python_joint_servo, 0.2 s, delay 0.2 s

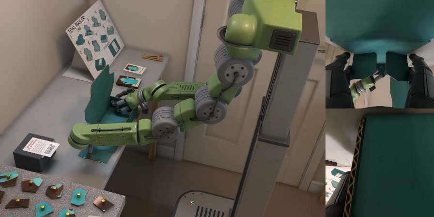R joints -26 -14 18 90 -21 -59 -33, 568 -88 33, 81 -12 -57, 9 99 -8, 4, tips 19 -11 144, 18 9 143, -18 8 143, -18 -12 145. L joints 15 17 27 39 92 -123 -155, 539 126 28, -4 -79 -61, 100 -5 0, 126, tips 18 76 145, 18 -76 145, -18 -75 146, -18 77 145. Torso joints 732. Base. Camera 62 1290 1135, 16 -78 -61, -96 -26 7
right.servo_j([-0.458, -0.238, 0.314, 1.567, -0.373, -1.032, -0.571])
right.gripper.move(0.004)
right.move_thumb(0.019, -0.011, 0.144)
right.move_index(0.018, 0.009, 0.143)
right.move_middle(-0.018, 0.008, 0.143)
right.move_ring(-0.018, -0.012, 0.145)
left.servo_j([0.261, 0.291, 0.463, 0.680, 1.609, -2.148, -2.700])
left.gripper.move(0.126)
left.move_thumb(0.018, 0.076, 0.145)
left.move_index(0.018, -0.076, 0.145)
left.move_middle(-0.018, -0.075, 0.146)
left.move_ring(-0.018, 0.077, 0.145)
torso.move(0.732)
base.move(0.000, 0.000, 0.000)

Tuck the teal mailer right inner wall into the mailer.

right.servo_j([-0.455, -0.206, 0.267, 1.497, -0.436, -0.956, -0.535])
right.gripper.move(0.000)
right.move_thumb(0.019, -0.003, 0.141)
right.move_index(0.018, -0.002, 0.138)
right.move_middle(-0.018, -0.004, 0.138)
right.move_ring(-0.018, 0.005, 0.138)
left.servo_j([0.257, 0.309, 0.451, 0.668, 1.603, -2.143, -2.706])
left.move_index(0.018, -0.075, 0.145)
left.move_middle(-0.018, -0.071, 0.147)
left.move_ring(-0.018, 0.070, 0.148)
torso.move(0.731)
